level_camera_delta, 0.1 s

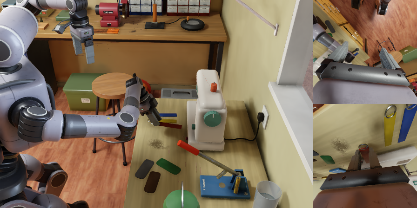R 2 885 1153, 48 87 -9, 25 -4 97, 26. L -284 542 1130, 0 100 0, -60 0 80, 94. Camera 950, 0 57 82, 100 0 0

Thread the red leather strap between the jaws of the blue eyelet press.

R500500440500514500474 L500500500
